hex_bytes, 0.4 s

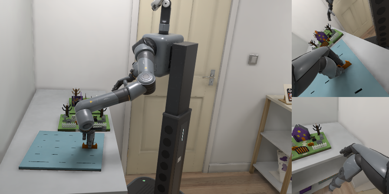R -139 686 2140, -19 85 -50, -86 10 50, 96, tips 17 -13 122, 29 106 123, 6 107 125, -18 107 121. L -221 731 1337, -1 100 4, 7 4 -100, 0, tips 16 -40 123, 24 -54 125, 6 -54 124, -13 -40 61. Base. Camera 764, 3 32 95, 100 -9 0

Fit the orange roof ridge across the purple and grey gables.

8008008008008008000008008008008008008008008008008008008007D77C8703800800800FFF8008008008008008008008008007FF8007E3800800800
